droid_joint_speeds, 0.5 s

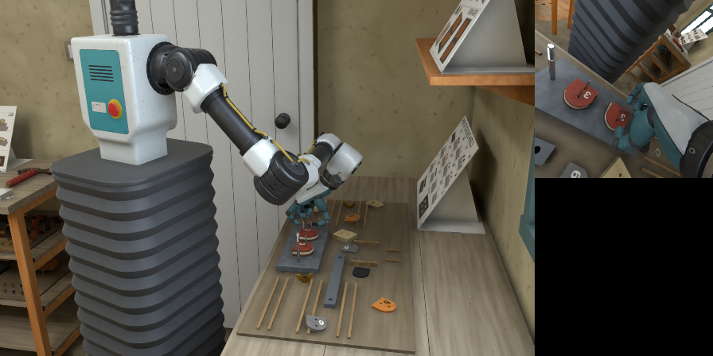R joints -8 47 105 83 -98 -96, 271 -348 864, 0 -1 -100, -36 93 -1, 32, tips 16 15 108, 16 80 109, 6 44 74, -10 40 63, -21 38 57. Torso joints 440. Base. Camera -931 -1030 1486, 78 53 -32, 55 -83 -4

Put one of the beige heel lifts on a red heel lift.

[-0.08, 0.44, 0.26, 0.42, 0.20, 0.22, 0.66, 0.000, 0.000, 0.000, 0.000, 0.000, 0.000, 0.000, 0.000, 0.000, 0.000, 0.000, 0.002, 0.000, 0.000, 0.004, 0.000, 0.000, 0.000, 0.000]
